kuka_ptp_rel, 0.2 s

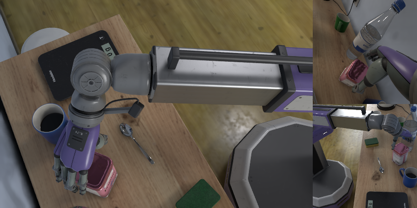R joints -17 99 204 33 -83 -65, 699 306 151, 0 0 -100, 13 99 0, 93, tips 15 -10 122, 21 104 119, 4 105 122, -12 106 119, -28 101 98. Torso joints 540. Camera 516 449 851, 11 -41 -91, -97 -24 -1

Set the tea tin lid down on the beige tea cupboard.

PTP_REL {A1 -0.02, A2 -1.30, A3 -2.3, A4 0.09, A5 1.10, A6 -0.71}
